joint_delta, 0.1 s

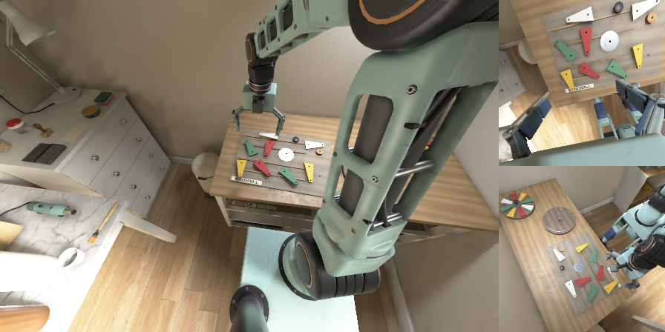R joints -15 18 11 107 -4 56 27, 441 179 1044, 0 0 -100, 0 -100 0, 138. Torso joints 385. Base. Camera -11 145 1508, 53 8 -84, 14 -99 0

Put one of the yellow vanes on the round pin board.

R491535503505498473505460 B500500500
